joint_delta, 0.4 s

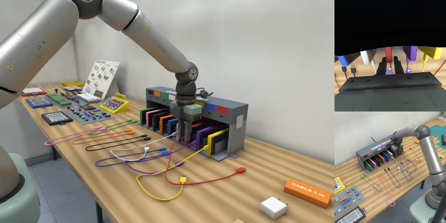R joints 10 37 0 91 0 52 -11, 597 -104 51, 0 0 -100, 0 -100 0, 20. Torso joints 486. Base. Camera 89 -596 344, 63 73 -28, 76 -65 1

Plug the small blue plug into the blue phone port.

R491470492524505504530500 B500500500
